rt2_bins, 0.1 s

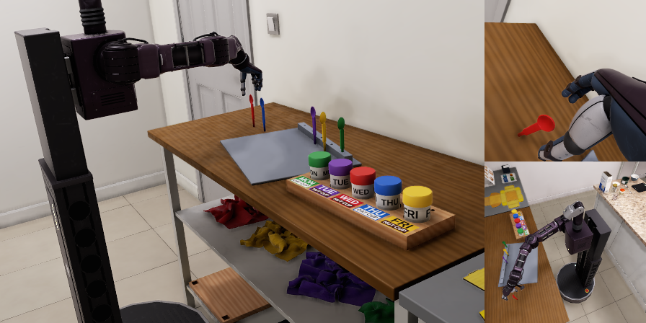R 615 175 143, 0 0 -100, 94 35 0, 67, tips 13 -1 105, 20 79 105, 6 79 105, -8 34 56, -18 33 50. Base. Camera -276 -1503 549, 42 84 -34, 88 -47 -9

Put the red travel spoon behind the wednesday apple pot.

0 128 129 124 128 128 128 71 128 129 128 128 127 128 128 128 128 128 128 128 128 128 128 128 128 128
